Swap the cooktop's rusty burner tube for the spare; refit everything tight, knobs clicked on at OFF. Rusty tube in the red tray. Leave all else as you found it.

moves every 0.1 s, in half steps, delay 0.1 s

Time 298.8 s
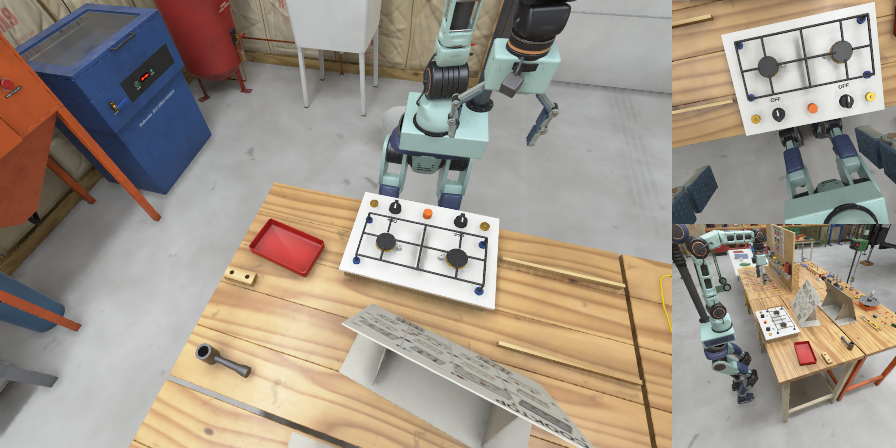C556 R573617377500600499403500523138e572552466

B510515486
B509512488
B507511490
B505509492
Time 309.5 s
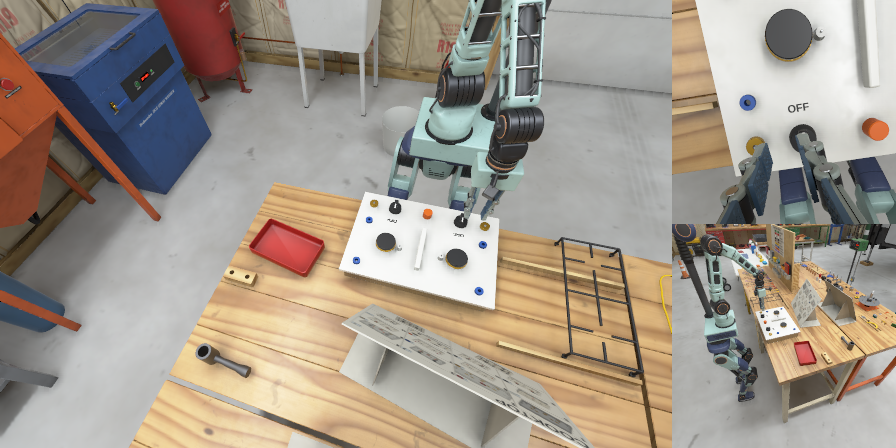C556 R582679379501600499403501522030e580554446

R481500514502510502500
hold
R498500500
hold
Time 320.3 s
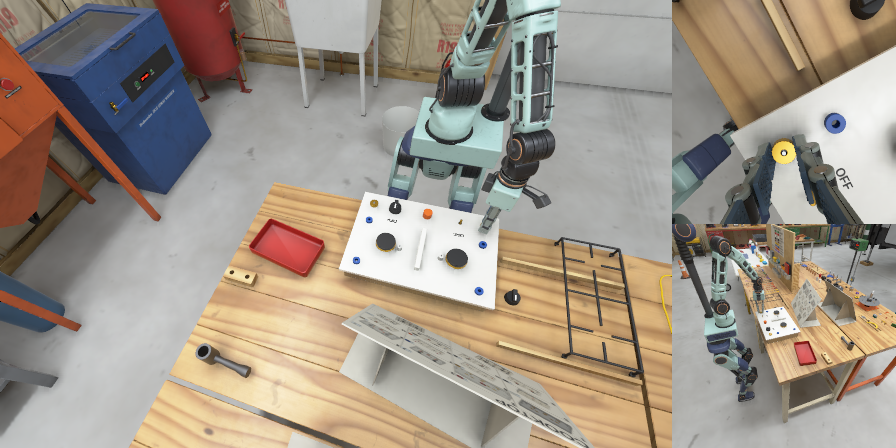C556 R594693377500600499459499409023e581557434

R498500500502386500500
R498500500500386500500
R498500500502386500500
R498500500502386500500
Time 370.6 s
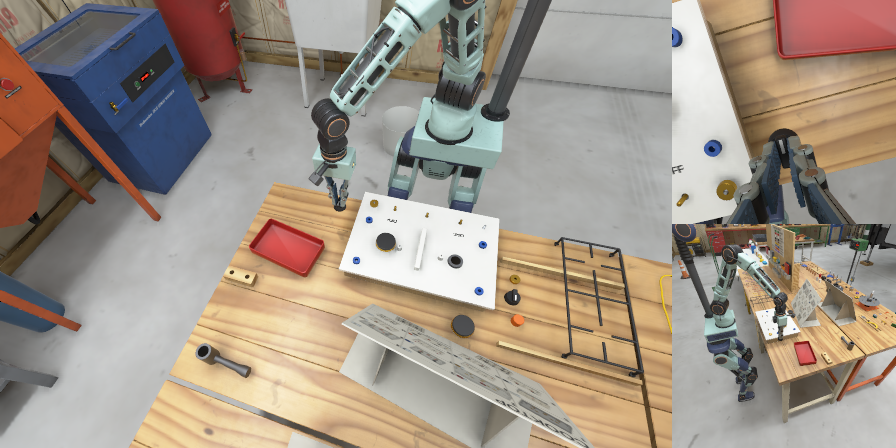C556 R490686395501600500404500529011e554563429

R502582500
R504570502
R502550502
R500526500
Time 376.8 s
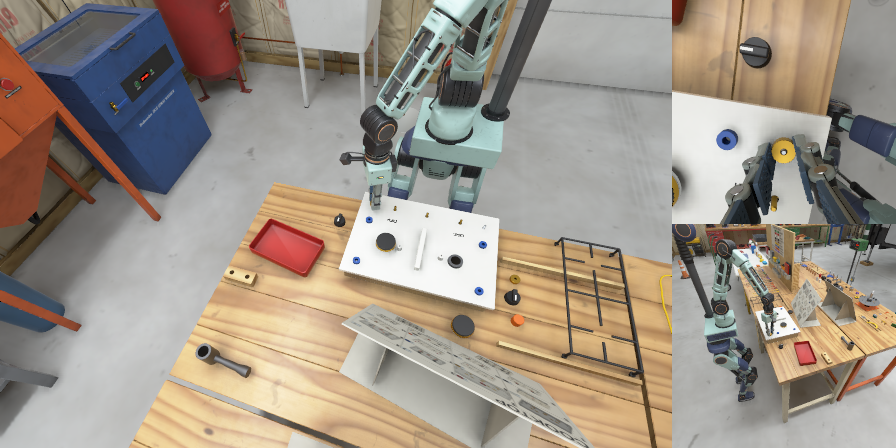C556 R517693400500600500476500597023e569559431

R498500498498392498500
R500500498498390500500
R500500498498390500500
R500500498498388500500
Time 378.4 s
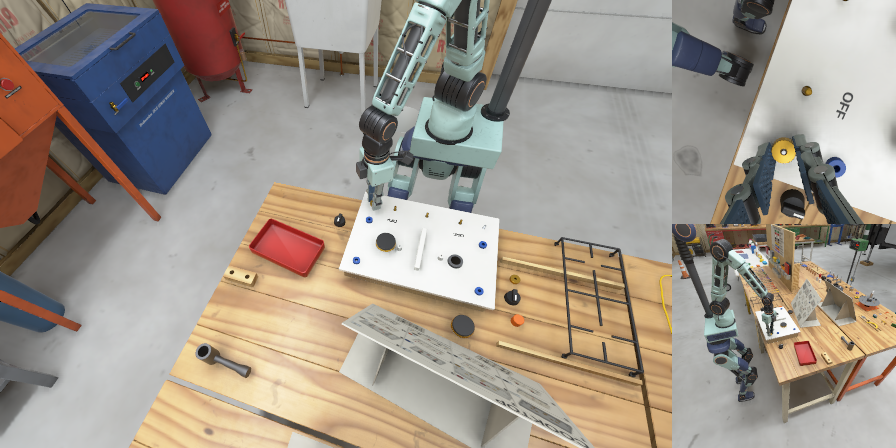C556 R517693400499600500538500408023e559557441

hold
R500500500500500500500
hold
R500500500500508500500
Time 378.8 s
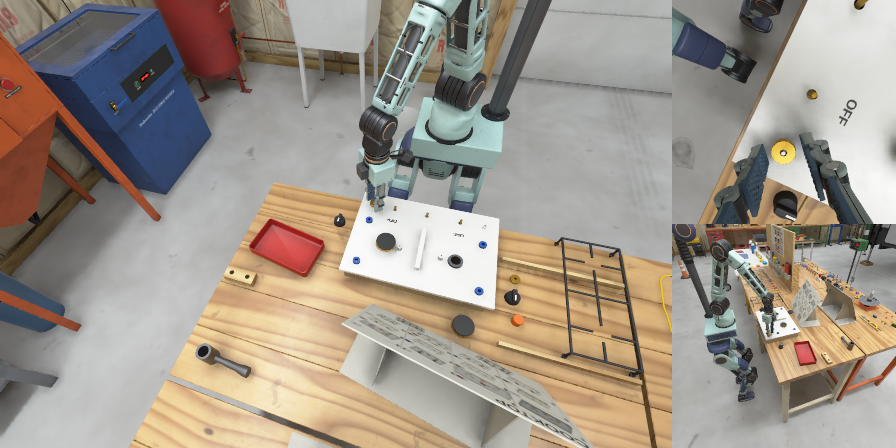C556 R517693400500600500542500409038e559557441

R500500500500548500500
R500500500500588500500
R500500500500606500500
R500500500500610500500
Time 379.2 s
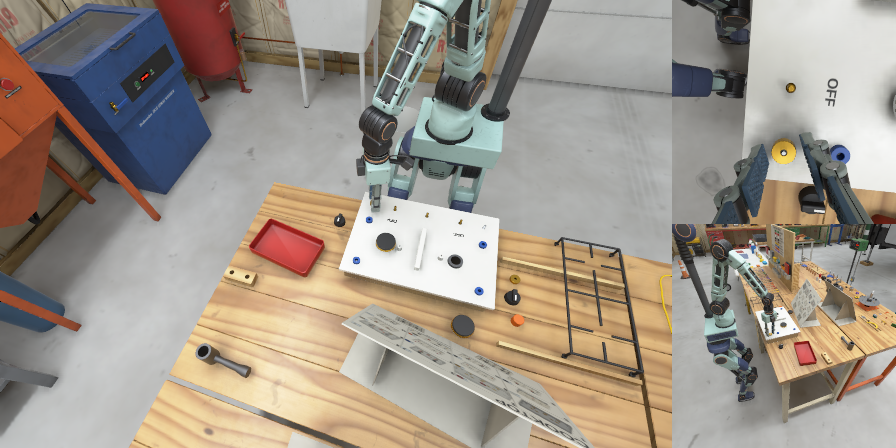C556 R517693400500600500498500400038e560557440

R500500500500612500500
R500500500502610500500
R500500500502610500500
R500500500500612502500
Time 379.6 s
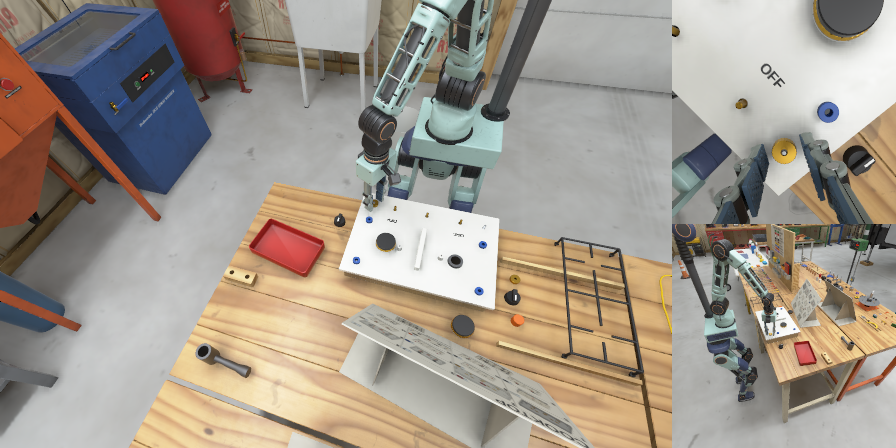C556 R517693400500600500424500436038e562557438

R500500500500612502500
R500500500500610500500e514502483
R500500500502610500500
R500500498502610500500
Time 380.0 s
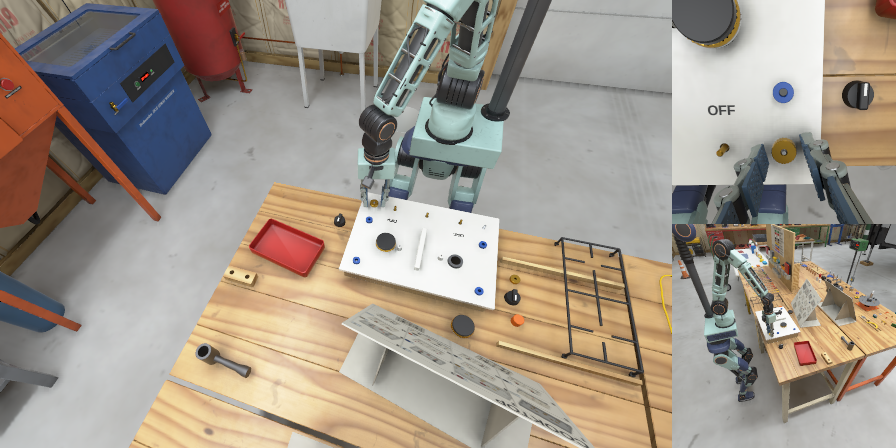C556 R517693400500600500401500514038e564557436

R500500500500612500500
R500500500500610500500
R500500500500610500500
R500500500500612500500
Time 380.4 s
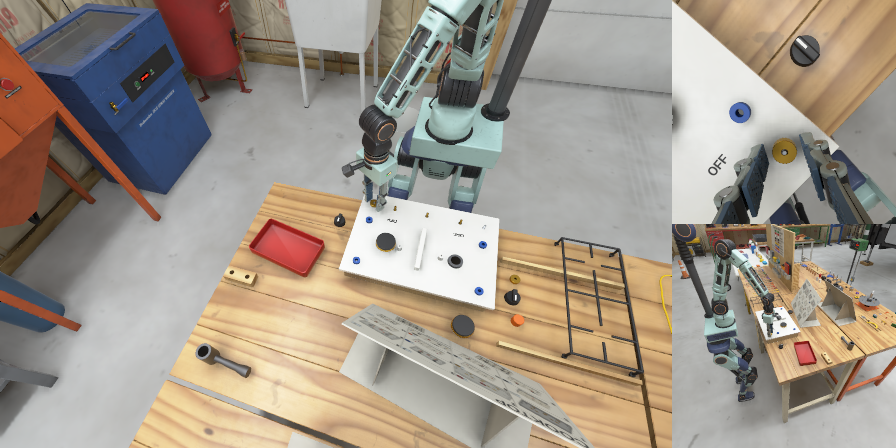C556 R517693400500600500445500584038e567558433

R500500500502610500500
R500500500502610500500
R500500500500610502500
R500500500500612502500e524508476
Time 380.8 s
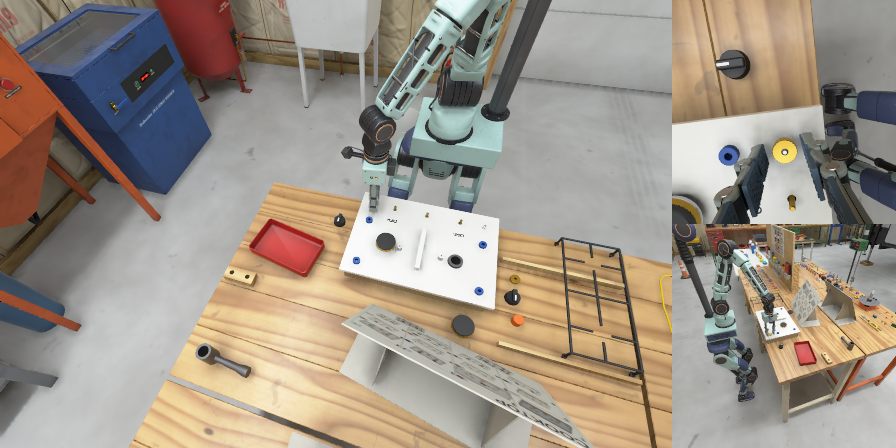C556 R517693400500600500526500597038e570559429

R500500500500612500500
R500500498502610500500
R500500500502610500500
R500500500500610500500
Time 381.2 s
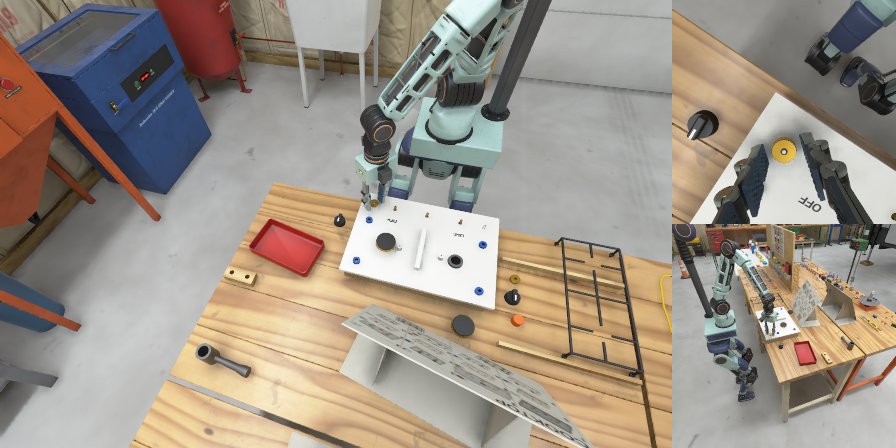C556 R517693400500600500590500544038e575561423

R500500500500610500500
R500500500500602500474
R500500500500564500500
hold
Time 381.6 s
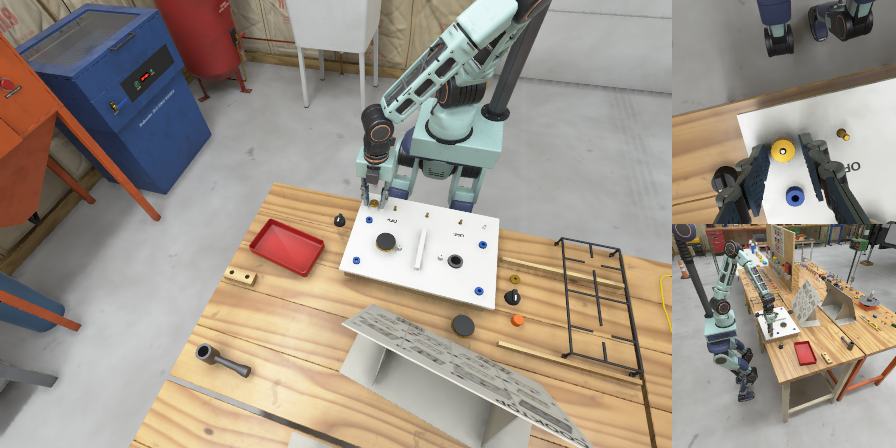C556 R517693400500600500595500468031e580564416

hold
hold
hold
hold
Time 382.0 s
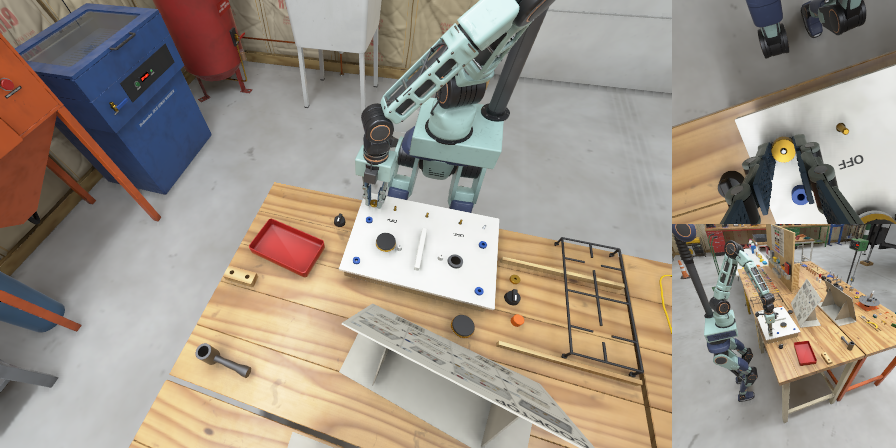C556 R517693400500600500594500465023e581565416

hold
R500500500500454500500
R500502500500406500500
R500502500500392500500
R500502500500392500500
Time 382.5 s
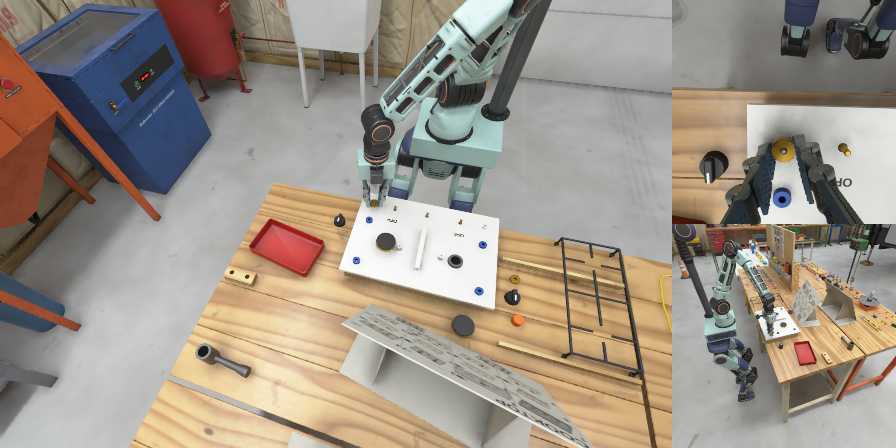C556 R517693400500600500599500510023e578563419

R500502500500390500500
R500502500498390500500
R498502500498390498500
R498502500500388498500
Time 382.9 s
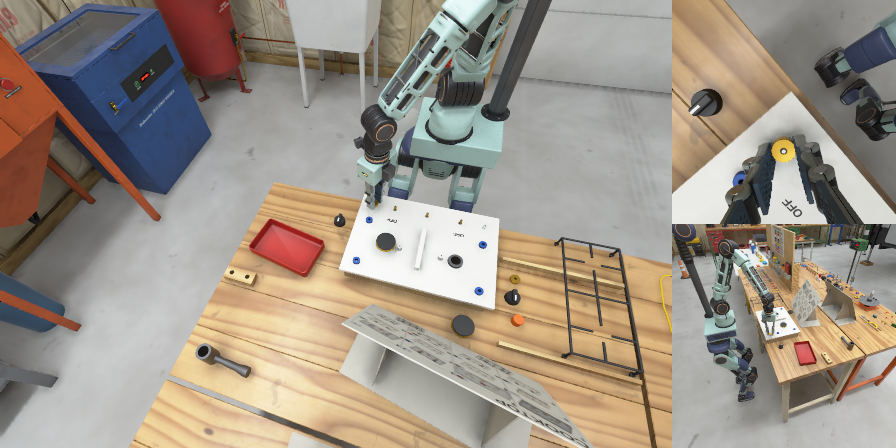C556 R517693400500600500559500581023e573560426

R498502500500390500500
R498502500498390500500
R498502500498390500500
R498502498498388500500
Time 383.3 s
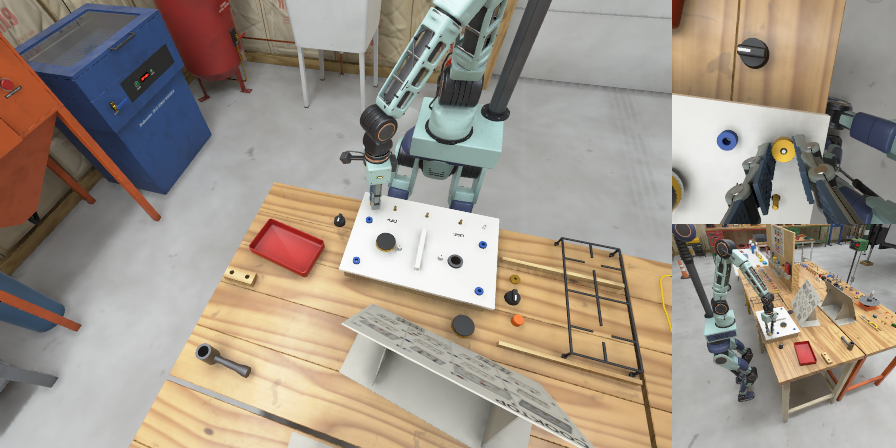C556 R517693400500600500478500598023e568558431

R498502498498390498500
R498502498498390498500
R498502498498388498500
R498502498498388500500e494500505
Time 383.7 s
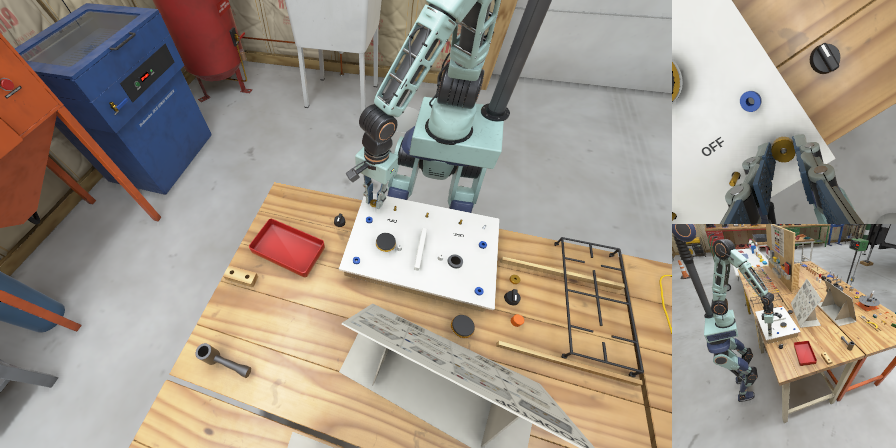C556 R517693401500600500413500549023e565558435

R498502498498390500500
R500502498498388500500
R500502498498392498500
R500502498500390498500
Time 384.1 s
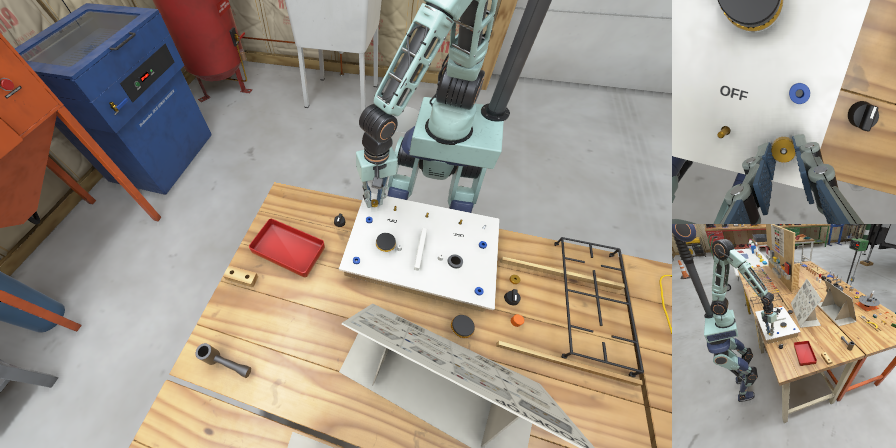C556 R517693401500600500410500457023e563557437

R500502498500388498500
R500502498500390498500
R502502498500390498500
R502502498500390498500
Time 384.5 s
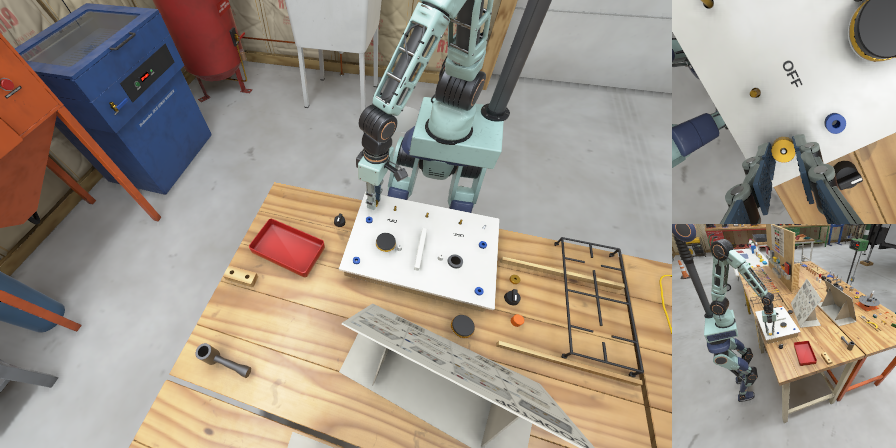C556 R516692400500600500462500408023e561557439

R502502498500388498500
R502502500500396498500
R502502500500436498500
R502502500500478498515
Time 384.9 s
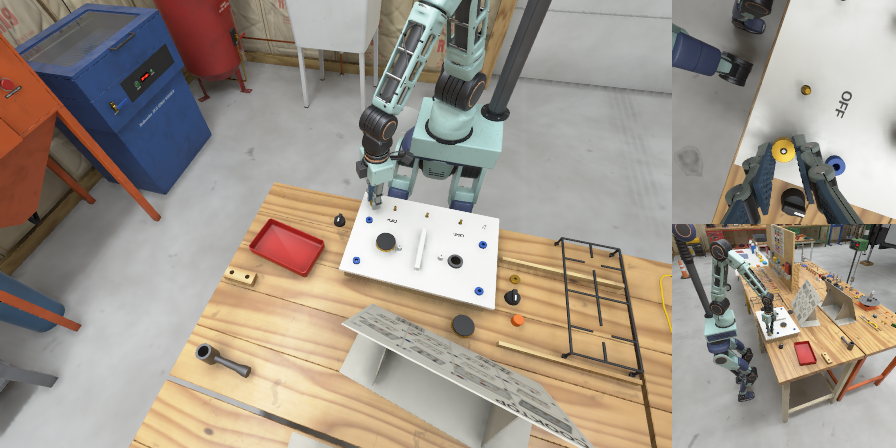C556 R516692400499600500538500407023e560557441

hold
hold
hold
R500500500500508500500
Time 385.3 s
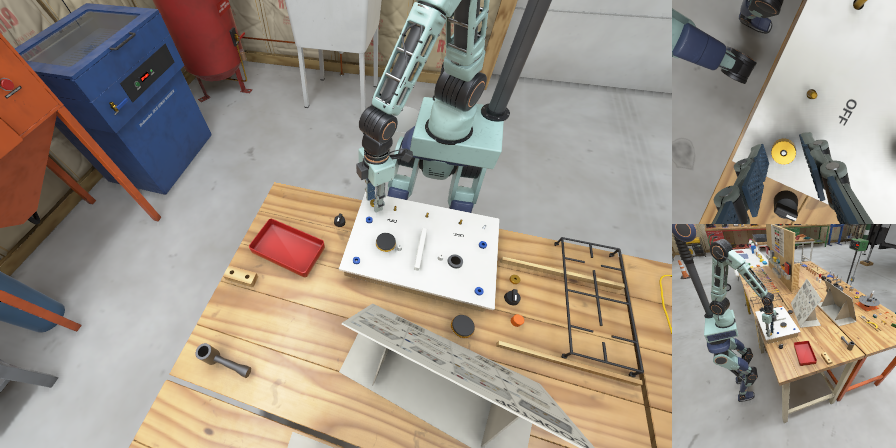C556 R517693400500600500541500409038e559557441

R500500500500546500500
R500500500500588500500
R498500500500608500500
R500500500500612502500
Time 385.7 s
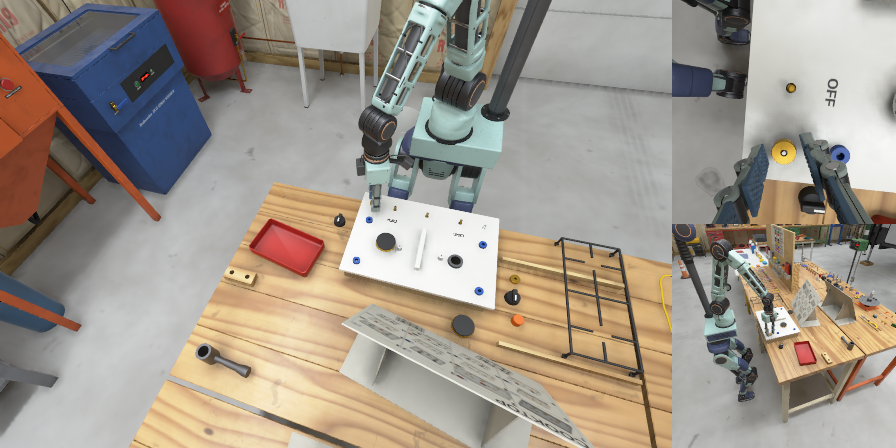C556 R517693400500600500498500400038e560557440

R500500500502612502500
R500500500502610500500
R500500500500612500500
R500500500500610500500
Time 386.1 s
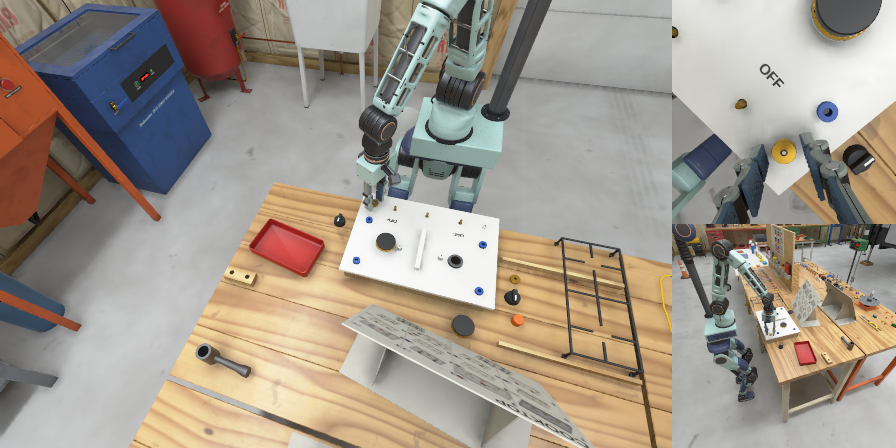C556 R517693400500600500423500436038e562557438

R500500500500610500500e513502485
R500500500502610500500
R500500498502610500500
R500500500500612502500
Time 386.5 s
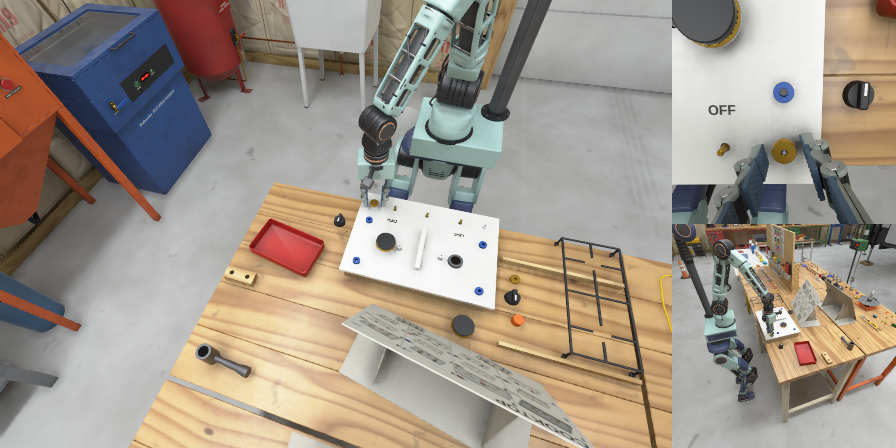C556 R517693400500600500401500515038e564558436

R500500500500610502500
R500500500500608500500
R500500500500612500500
R500500500502612500500
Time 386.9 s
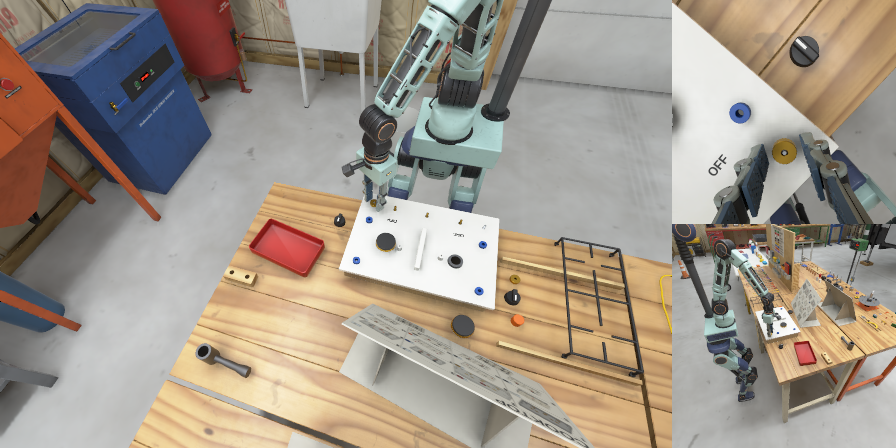C556 R517693400500600500446500584038e567558433

R500500500500610500500
R500502500500610500500e518506477
R500502500500610500500
R500500498502610500500
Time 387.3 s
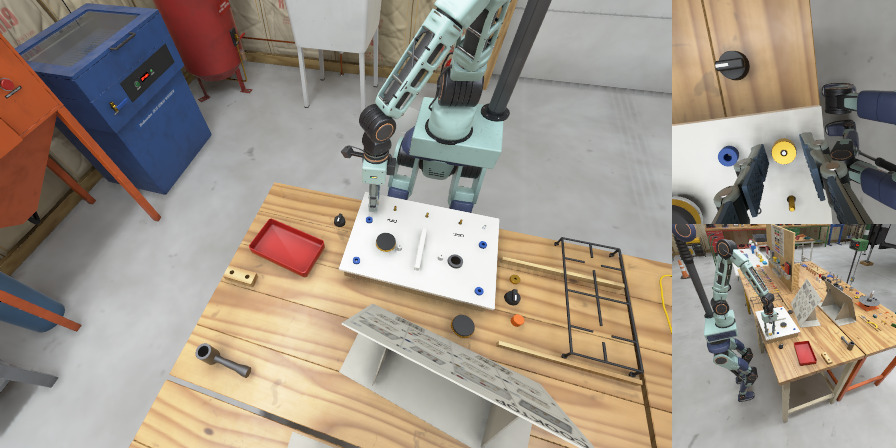C556 R517693400500600500527500596038e570559429

R500500500502610500500
R500500500500610500500
R500500500500612502500
R500500500502612502500
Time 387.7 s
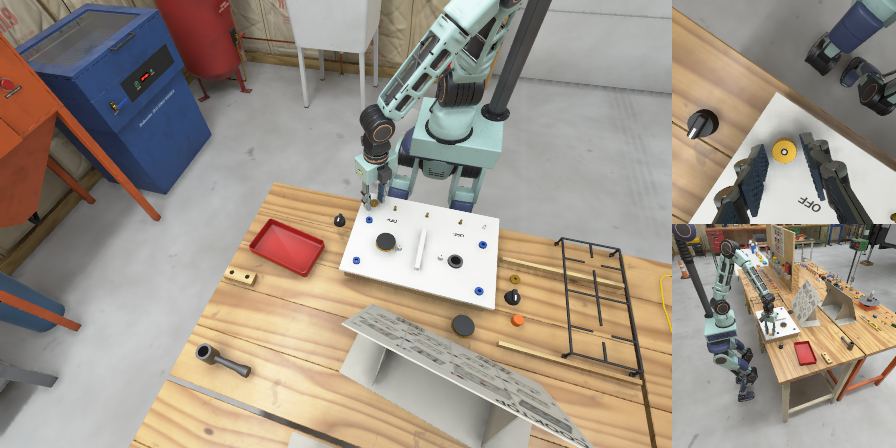C556 R517693400500600500590500544038e574561424

R500500500502612500500
R500500498500602500474e532522461
R500500500500562500500
R500500500500522500500
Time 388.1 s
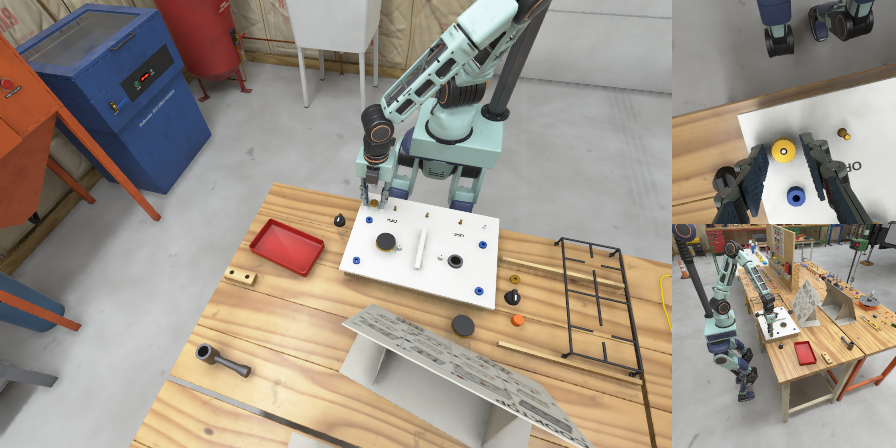C556 R517693400500600500595500469037e580564416

hold
hold
hold
hold
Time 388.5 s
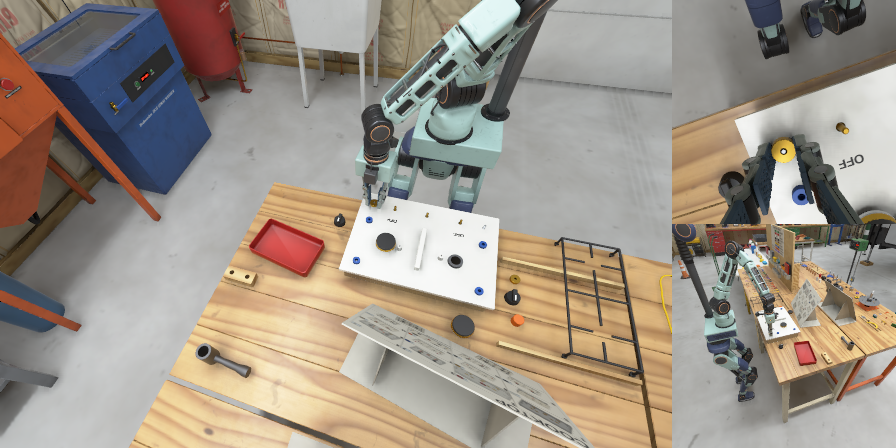C556 R517693400500600500593500464023e581565415

hold
R500500500500452500500
R500500500500406500500
R500500502500390500500
R500500502498388500500
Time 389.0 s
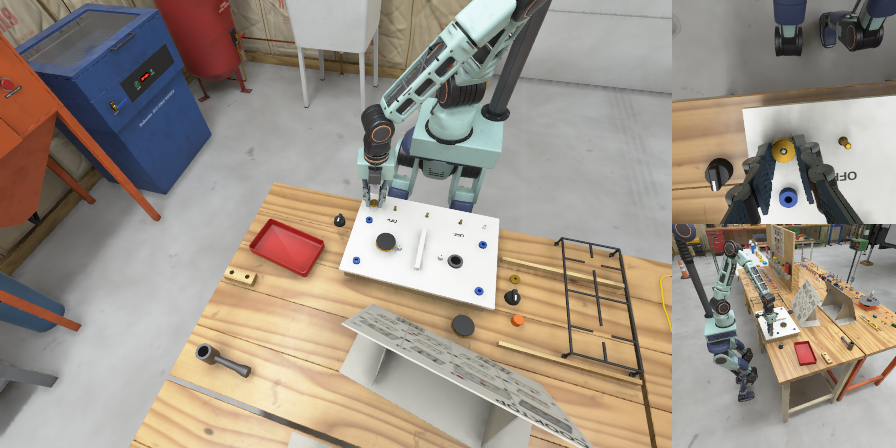C556 R517693400500600500600500499023e579563419

R500502502498388500500
R500502502500390498500
R498502502500390498500
R498502502500390498500
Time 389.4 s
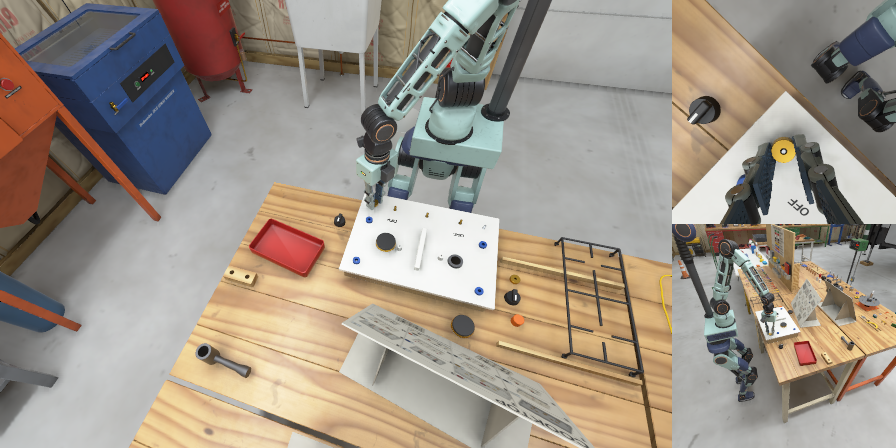C556 R517693400500600500567500574023e573560426

R498502500500390500500
R498502500498388500500
R498502500498390498500
R498502500500390498500
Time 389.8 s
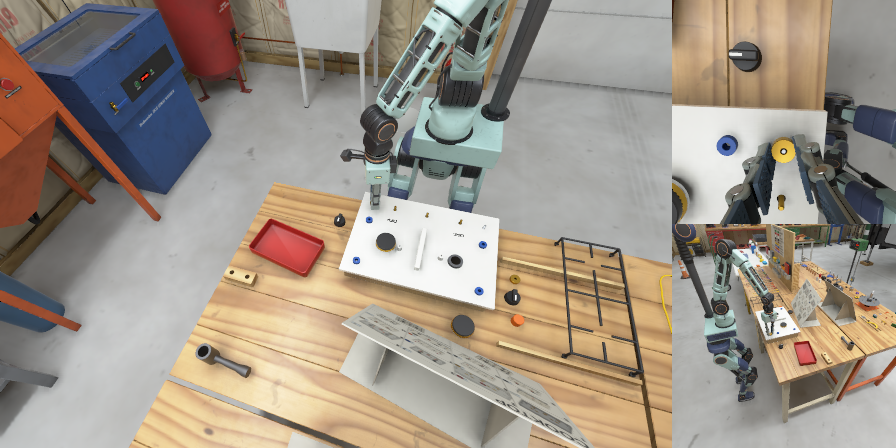C556 R517693400500600500488500599023e569558431

R498502500500388500500
R498502498498390500500
R498502498498388500500
R498502498498388500500
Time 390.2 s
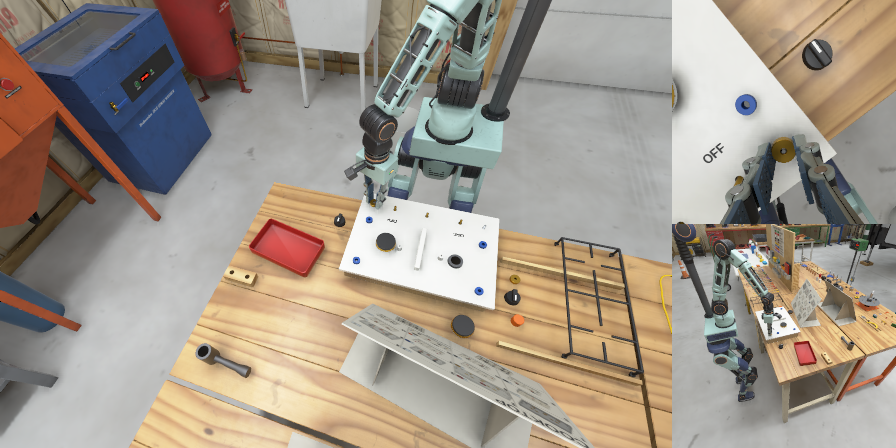C556 R517693401500600500412500548023e565558435

R498502498498390498500
R500502498498392498500
R500500498500390498500
R500500498500390498500
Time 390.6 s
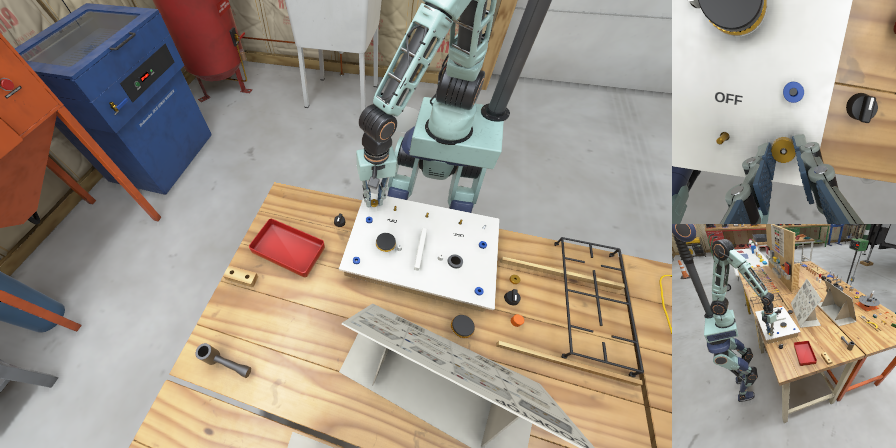C556 R517693401500600500406500467023e563557438

R500500498498388498500
R502500498498388498500
R502500498500390498500
R502500498500388498500
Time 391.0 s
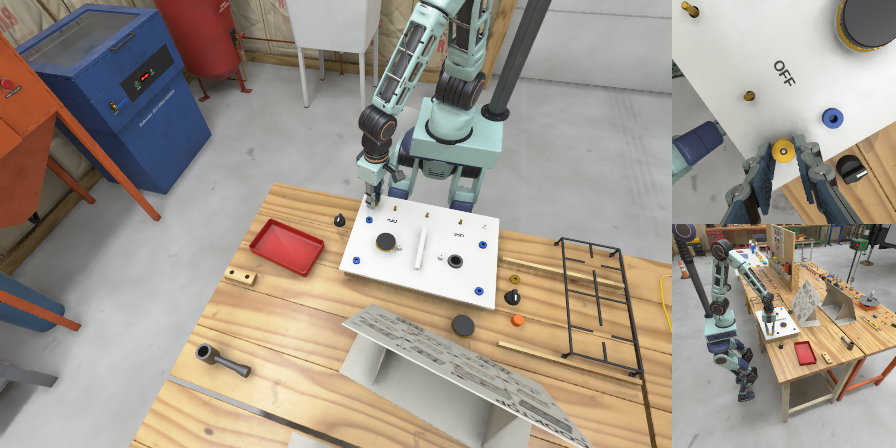C556 R516693400500600500453500412023e561557440

R502500500498388498500
R502500500500396498500
R502502500500436498500
R502502500500480498515
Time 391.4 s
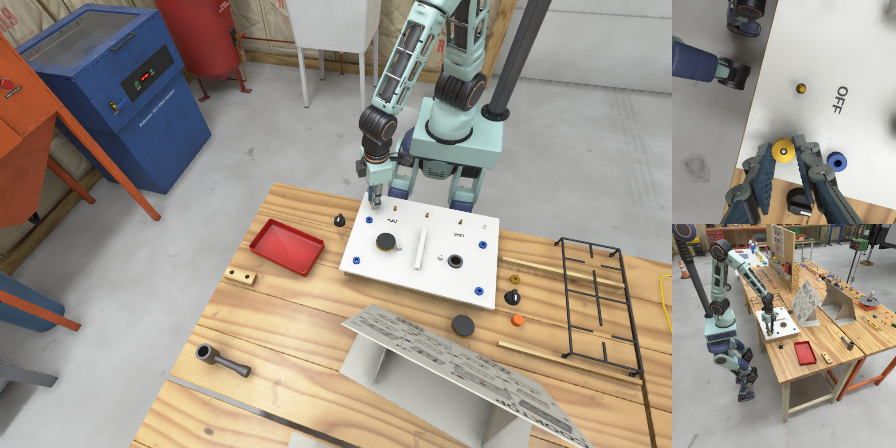C556 R516692400500600500533500406023e559557441

hold
R500500500
hold
R500500500498508500500e506498495
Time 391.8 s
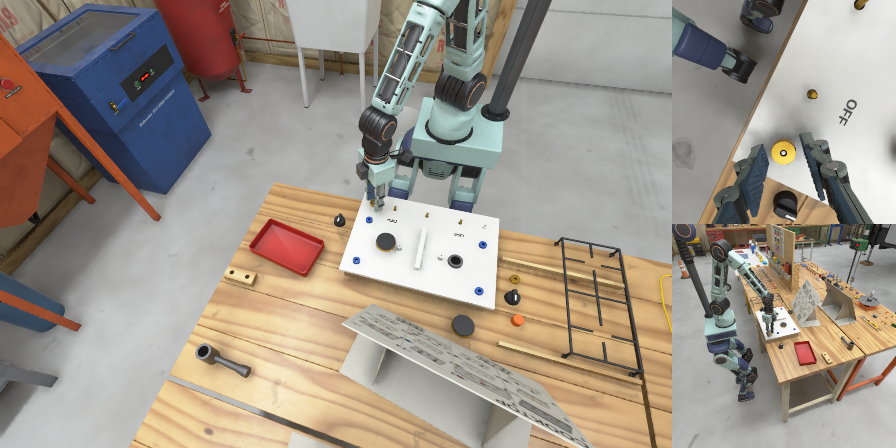C556 R517693400500600500542500409038e559557441

R500500500500546500500e511498491
R500500500500588502500
R500500500500608502500
R500500500500612500500
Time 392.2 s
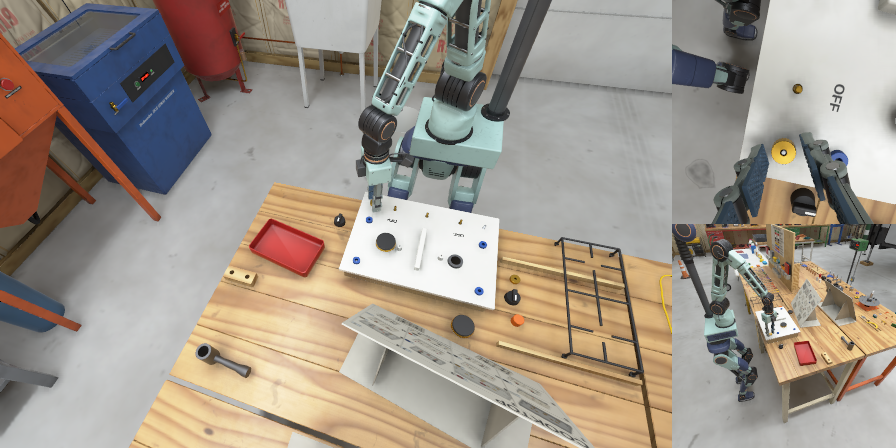C556 R517693400500600500509500400038e560557440

R500500500502610500500
R500500500502610500500
R500500500500610500500
R500500500500612500500
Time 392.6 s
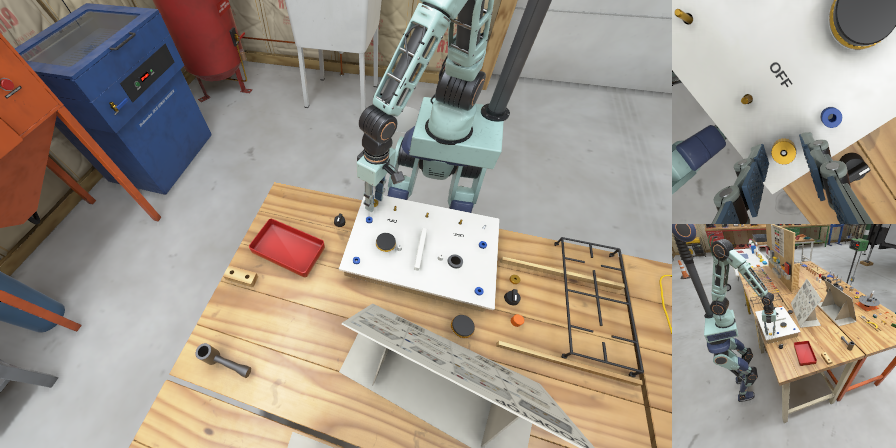C556 R517693400500600500432500427038e562557438

R500500500502612500500
R500500500502610500500
R500500500500610502500
R500500500500612502500
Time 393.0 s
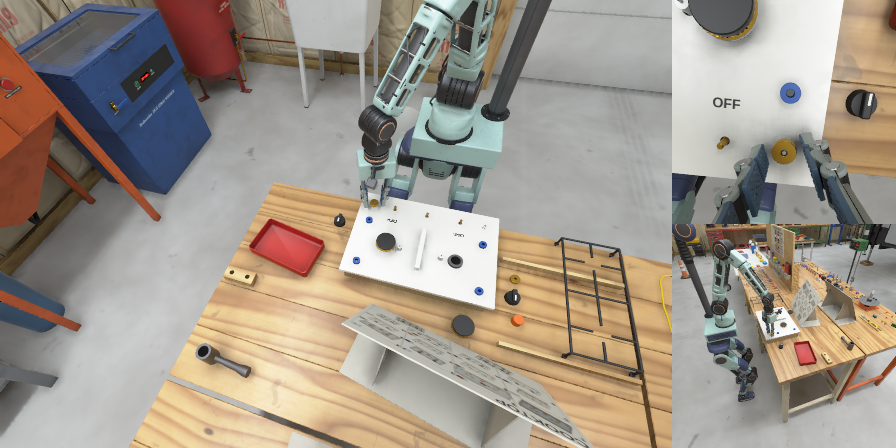C556 R517693400500600500400500503038e564557436

R500500500500610500500
R500500498500610500500
R500500500500610500500e516504481
R500500500500610500500
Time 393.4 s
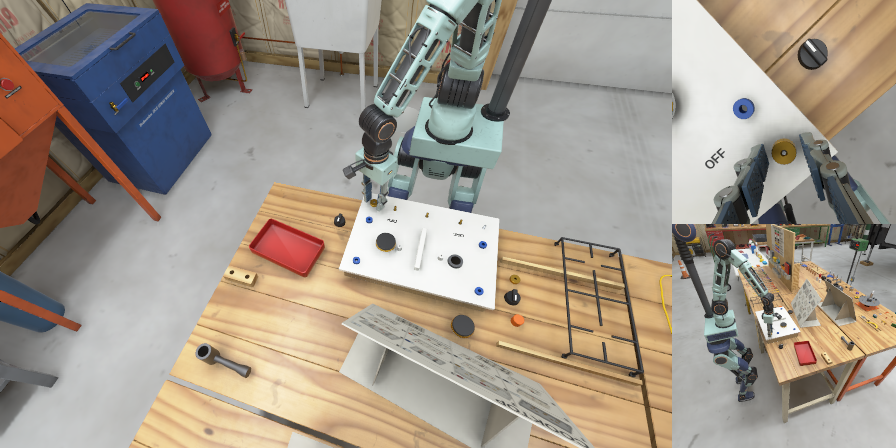C556 R517693400500600500437500578038e566558434

R500500500502610500500
R500500500502610500500
R500500500500610500500
R500500500500610500500
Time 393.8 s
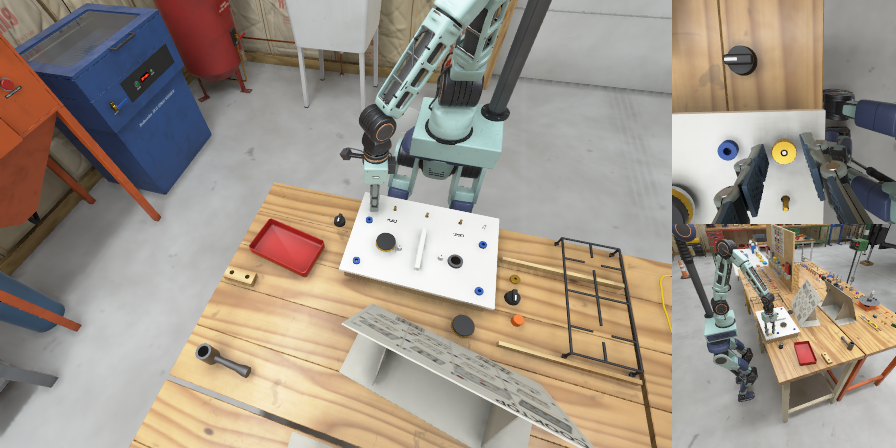C556 R517693400500600500516500599038e570559429

R500500500500612500500
R500500500502610502500
R502500500502610500500
R500500500500612500500e529516464
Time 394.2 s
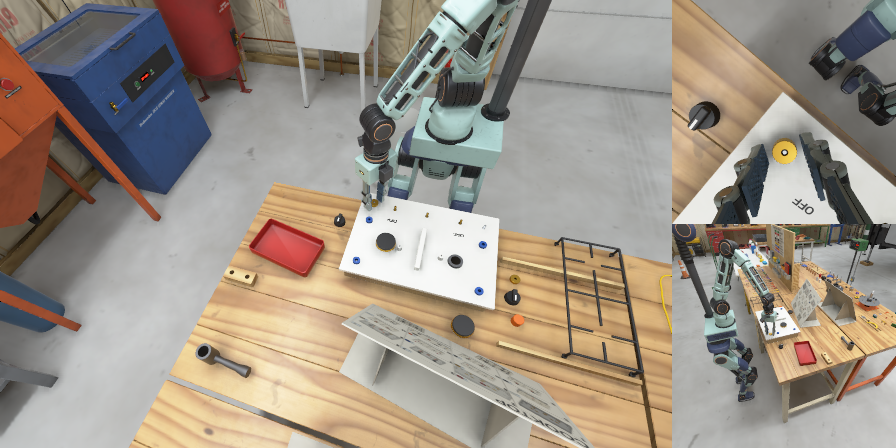C556 R517693400500600500584500554038e574560425

R498500500500610500500
R500500498502602500474
R500500498502564500500
hold
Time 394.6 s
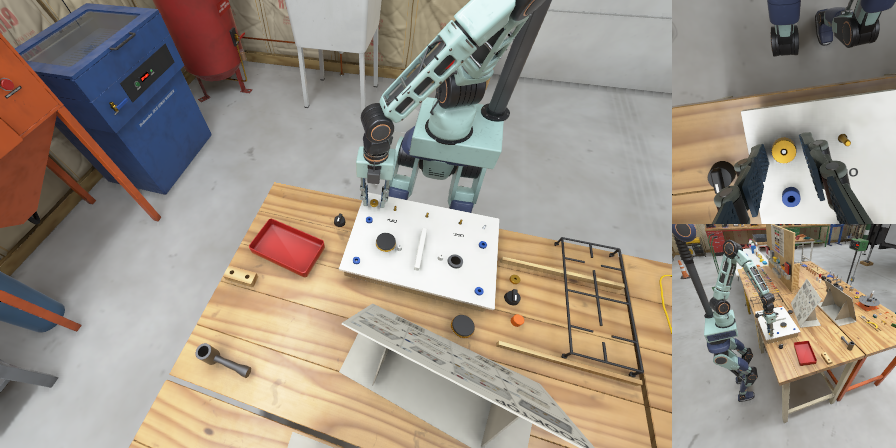C556 R517693400500600500597500474035e580564417

hold
hold
hold
R500500502500500500500
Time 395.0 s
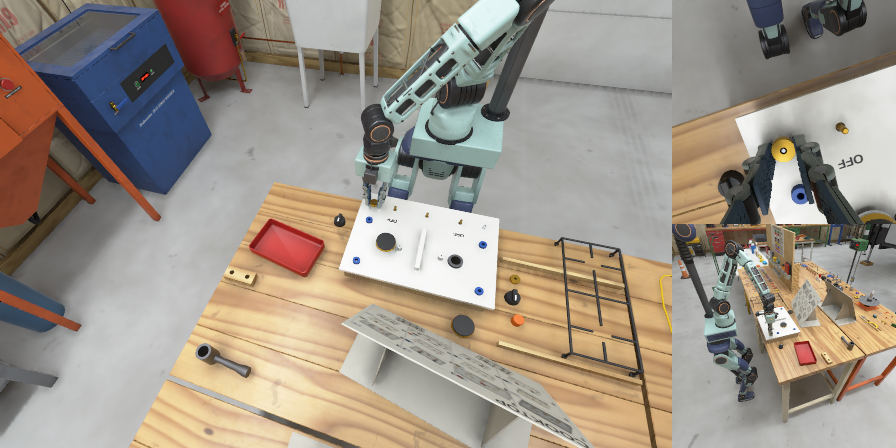C556 R517693400500600500594500465023e581565416

hold
hold
R502500502500454500500
R502500502500406500500
R500500502498390500500
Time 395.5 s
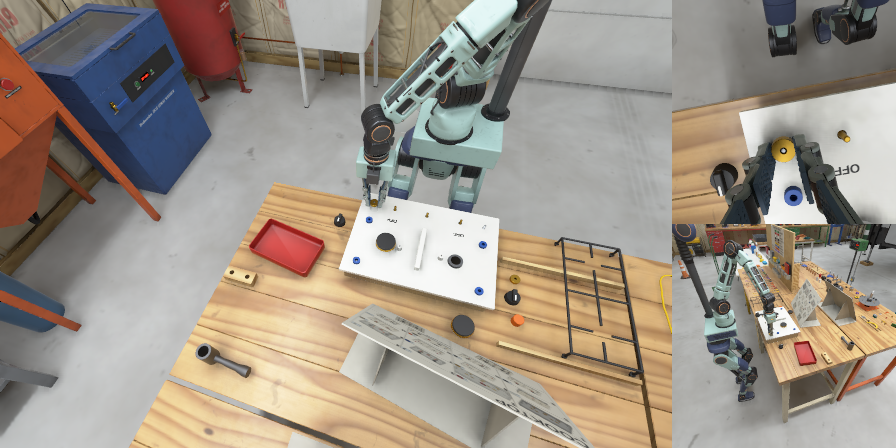C556 R517693400500600500599500489023e580564417

R500500502498388500500
R500500502498386500500
R498502502500388500500
R498502502500390500500
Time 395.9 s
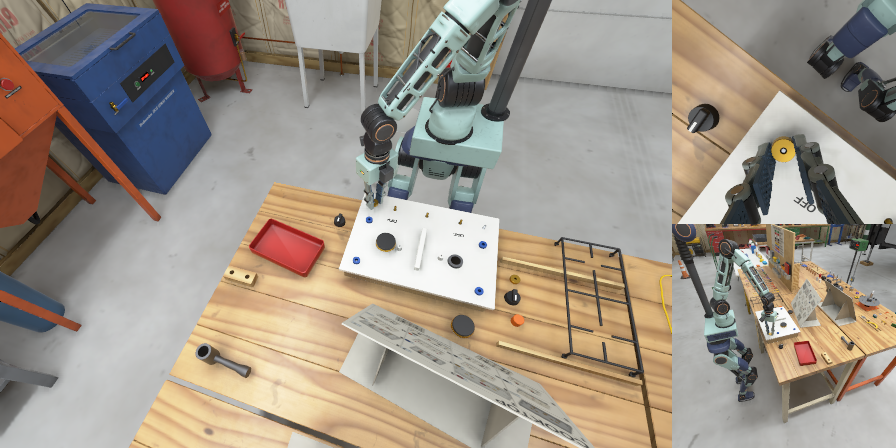C556 R517692400500600500575500567023e574560425

R498502502498388498500
R498502500500388498500
R496502500500386500500
R496502500498388500500
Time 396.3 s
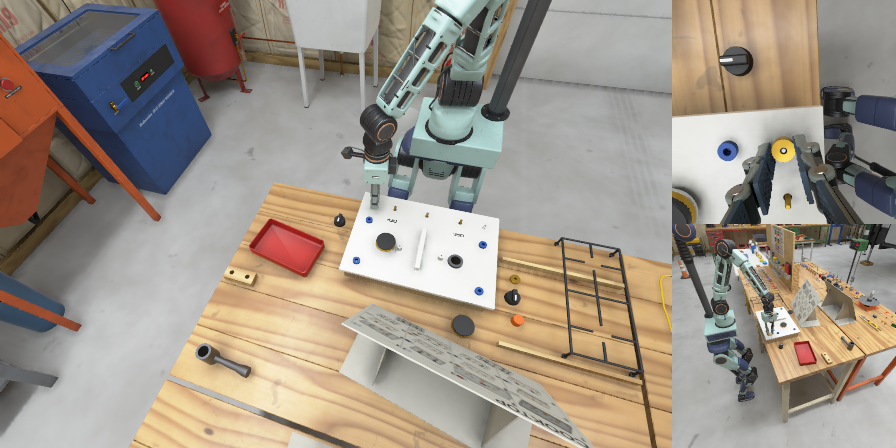C556 R517692400500600500500500600023e569558430

R496502498498388500500
R496502498498386500500
R496502498498388500500
R498502496498388500500
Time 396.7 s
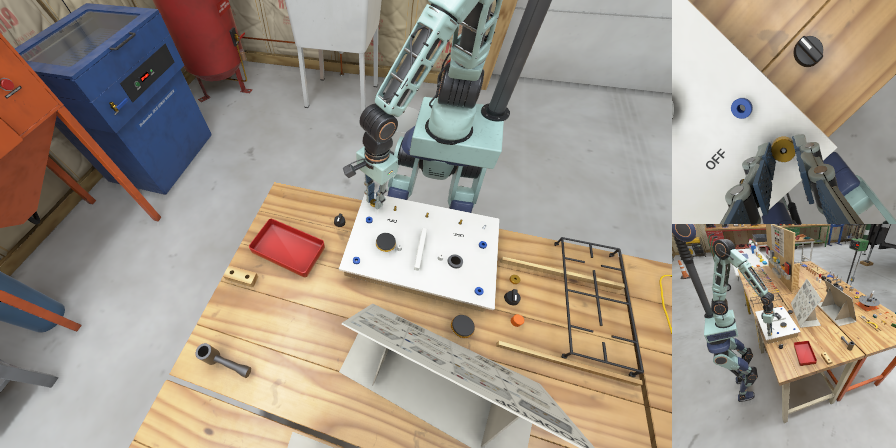C556 R517692401500600500424500566023e566558434

R498500496498390498500
R498500496498388498500
R498500496498390498500
R500500496498388500500
